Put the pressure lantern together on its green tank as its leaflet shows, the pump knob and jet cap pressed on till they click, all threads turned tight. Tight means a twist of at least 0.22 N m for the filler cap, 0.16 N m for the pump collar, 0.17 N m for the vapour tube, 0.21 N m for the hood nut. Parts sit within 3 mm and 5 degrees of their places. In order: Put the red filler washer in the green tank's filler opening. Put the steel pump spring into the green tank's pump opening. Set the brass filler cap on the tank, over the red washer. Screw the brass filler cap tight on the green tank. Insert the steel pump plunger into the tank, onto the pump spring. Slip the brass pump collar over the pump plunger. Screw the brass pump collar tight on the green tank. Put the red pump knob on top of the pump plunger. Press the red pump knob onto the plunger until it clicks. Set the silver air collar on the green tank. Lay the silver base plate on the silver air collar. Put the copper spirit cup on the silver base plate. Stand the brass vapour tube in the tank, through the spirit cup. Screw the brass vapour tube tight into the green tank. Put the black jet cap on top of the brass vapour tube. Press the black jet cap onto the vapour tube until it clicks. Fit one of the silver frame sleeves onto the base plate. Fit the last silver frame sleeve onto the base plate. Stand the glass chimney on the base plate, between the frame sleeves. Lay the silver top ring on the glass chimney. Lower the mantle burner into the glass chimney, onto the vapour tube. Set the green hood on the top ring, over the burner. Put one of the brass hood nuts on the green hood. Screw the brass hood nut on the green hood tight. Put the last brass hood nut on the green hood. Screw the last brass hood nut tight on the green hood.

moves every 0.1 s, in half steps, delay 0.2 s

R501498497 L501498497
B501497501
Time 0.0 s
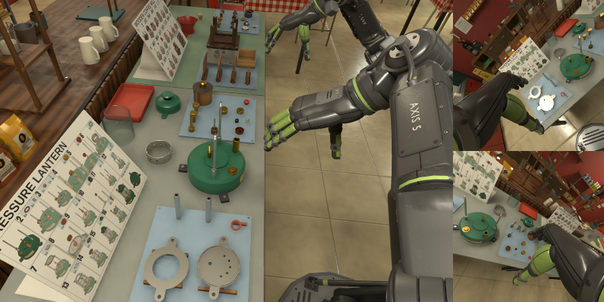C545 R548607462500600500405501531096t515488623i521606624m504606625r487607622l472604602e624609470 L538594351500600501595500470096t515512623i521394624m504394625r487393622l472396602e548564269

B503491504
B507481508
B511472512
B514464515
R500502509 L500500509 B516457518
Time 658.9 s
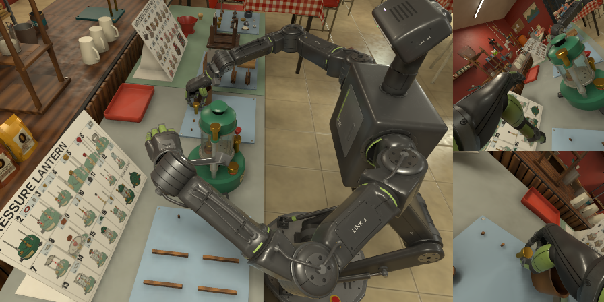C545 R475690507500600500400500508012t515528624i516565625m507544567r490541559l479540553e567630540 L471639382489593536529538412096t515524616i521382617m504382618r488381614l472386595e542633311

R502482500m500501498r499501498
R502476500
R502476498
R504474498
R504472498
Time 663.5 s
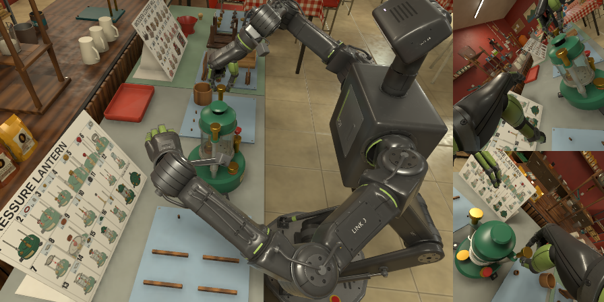C545 R499628445499600502400499491012t516528624i515565625m507545563r490543556l478541551e549598517 L471640381489593536529538412096t515524616i521382617m504382618r488381614l472386595e542633311

R502500504
hold
hold
R504496502
hold
hold
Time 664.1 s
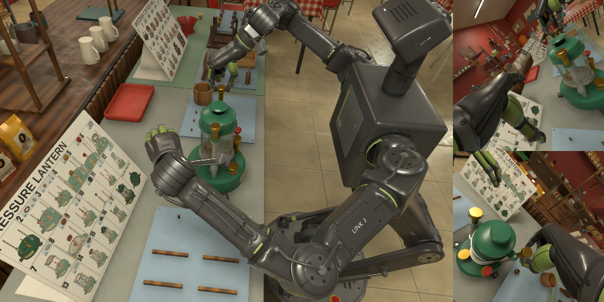C545 R499628446501600501400501491012t516528624i515565625m507545563r490543556l478541551e549599517 L471640381489593536529538412096t515524616i521382617m504382618r488381614l472386595e542633311

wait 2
R504498500
hold
R504500500
R502502502
R502502502
R502502502t499514496
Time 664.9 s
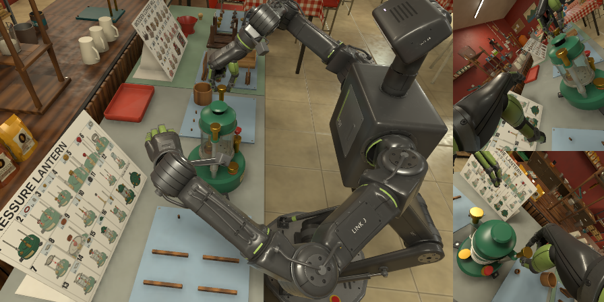C545 R500628445501600501400501491012t516528624i515565625m507545563r490543556l478541551e549599517 L471640381489592536529538412096t515524616i521382617m504382618r488381614l472386595e542633311

R502502502
R502502502
R502502502
R502504502
R502504502
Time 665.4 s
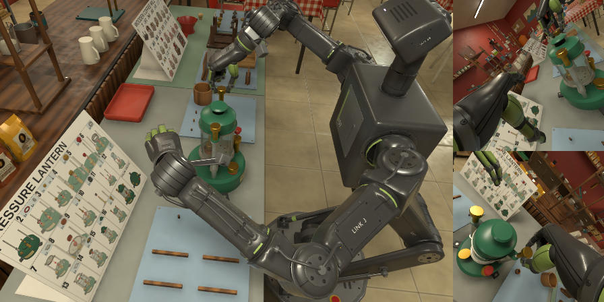C545 R500630445501600501400501491012t514528624i515565626m507545563r490543556l478541551e549599518 L471640381489593536529538412096t515524616i521382617m504382618r488381614l472386595e542633311

R504502502
R504504502
R502504502
R502504502t502513496
R502502500
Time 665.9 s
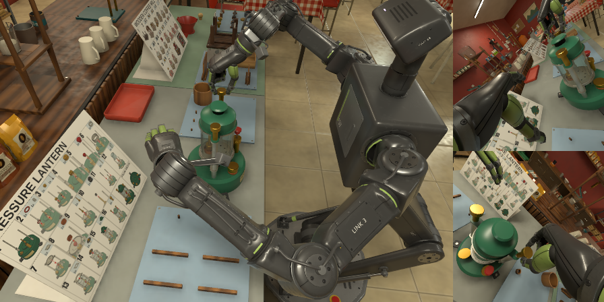C545 R500631445501600501400501491012t514528624i515565626m507545563r490543556l478541551e549600518 L471640381489593536529538412096t515524616i521382617m504382618r488381614l472386595e542633311

R502502500
R502502502
R504502502
R504502502
R502502502
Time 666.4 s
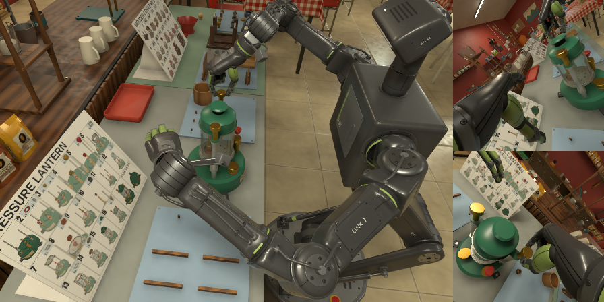C545 R500633445501600502400501491012t515528624i515565626m507545563r490543556l478541551e549601518 L471640381489593536529538412096t515524616i521382617m504382618r488381614l472386595e542633311

R502498502
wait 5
Rt501512497i502488497
Rt500501499i500499499m500500502r500500501l500500501
Rt500495500i500505500r500499502l500499502
Rt496496500i503504500m500500503r500499503
Rt490499500i509501500l501499502
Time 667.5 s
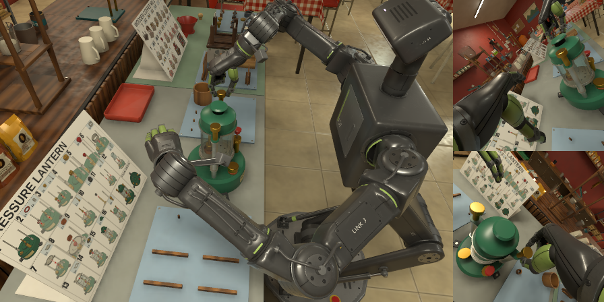C545 R500633445501600501400501491013t515527624i515566626m507545563r490543556l478541552e549601518 L471640381489592536529538412096t515524616i521382617m504382618r488381614l472386595e542633311

Rt486504500i514496500m500500502r500500502l501500502
Rt486507500i513493500m500500502
Rt493508500i507492500r500500501
Rt502510500i499490499m500500502r500500501l500500501
Rt509513499i494488497
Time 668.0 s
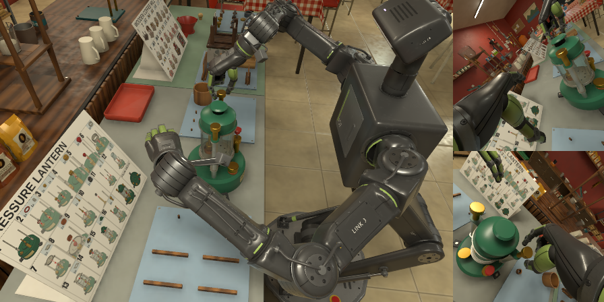C545 R500633445501600502400501491013t501527624i529565626m507545567r490542560l479540555e549601518 L471640381489593536529538412096t515524616i521382617m504382618r488381614l472386595e542633311

Rt510512498i493488496r500500501
Rt511508499i495492497
Rt511507499i494492497
Rt512507499i494492497l501500501
Rt512508498i493492496
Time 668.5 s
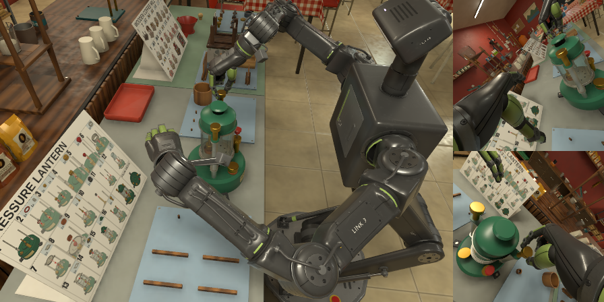C545 R500633445501600501400501491003t501534624i528558625m507545569r490542561l478540556e549601518 L471640381489593536529538412096t515524616i521382617m504382618r488381614l472386595e542633311

Rt513510497
Rt513511497i494491496m500500501
Rt512512496i495490496
Rt511513496i496489496
Rr500500501
